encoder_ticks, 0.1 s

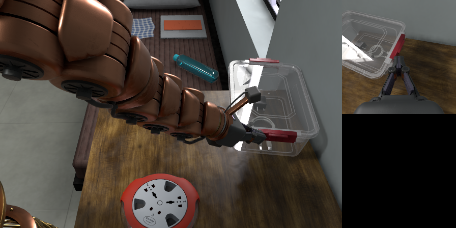R joints 67 14 21 30 1 -12 141, 216 -655 122, 22 -79 -58, -96 -27 0, 0. Torso joints 577. Camera -224 -446 641, 71 -2 -71, -2 -100 0
2811,2203,2291,2387,2064,1907,3651,0,577

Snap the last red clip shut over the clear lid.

2836,2186,2273,2397,2107,1911,3633,40,577
